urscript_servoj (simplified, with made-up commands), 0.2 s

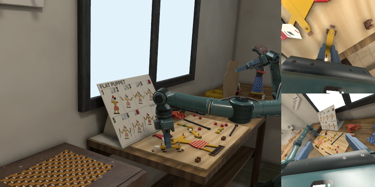R joints 30 63 25 140 -80 73 40, 348 -213 319, 68 67 -29, 55 -73 -40, 110. L joints 88 44 -82 46 -90 102 -145, 556 422 42, -15 -10 -98, -54 84 0, 17. Torso joints 243. Base. Camera 194 1544 514, 39 -89 -22, -91 -41 4
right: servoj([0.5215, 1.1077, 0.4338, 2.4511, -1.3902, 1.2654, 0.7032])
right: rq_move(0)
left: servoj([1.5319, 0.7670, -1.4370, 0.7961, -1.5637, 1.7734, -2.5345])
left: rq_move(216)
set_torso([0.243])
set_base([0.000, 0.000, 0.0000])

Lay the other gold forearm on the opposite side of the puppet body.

left: servoj([1.5168, 0.7909, -1.4366, 0.8519, -1.5645, 1.7548, -2.5049])
left: rq_move(255)
